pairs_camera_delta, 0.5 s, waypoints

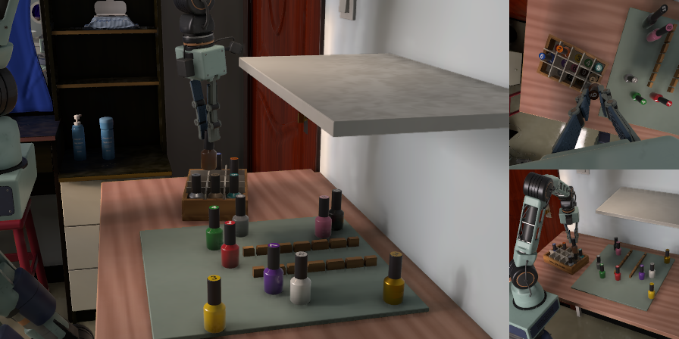R -99 -84 1372, 8 93 36, 67 22 -71, 20. Base. Camera 536, 0 -95 -30

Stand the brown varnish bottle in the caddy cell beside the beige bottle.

position x=+9 y=+9 z=+60 rotation rx=+2.9 ry=-3.7 rz=-3.6 grip=-9 | base forward=+0 left=+0 turn_left=+0.0
